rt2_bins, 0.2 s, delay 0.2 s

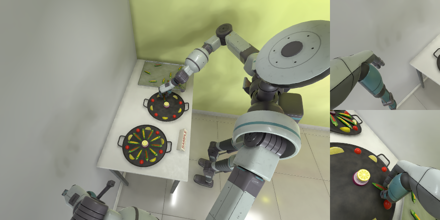R 634 -197 887, 11 -10 -99, 87 49 5, 3, tips 21 41 153, 24 75 155, 9 54 86. L 638 659 1150, 0 0 -100, -100 0 0, 119, tips 21 13 152, 30 -130 154, 6 -130 154. Base. Camera 333 611 1925, 19 -54 -82, -93 -37 3

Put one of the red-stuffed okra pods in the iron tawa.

0 128 128 128 128 128 128 242 128 127 128 128 129 128 128 128 128 128 128 128 128 128 128 0 128 128 128 128 128 128 128 128 128 128 128 128
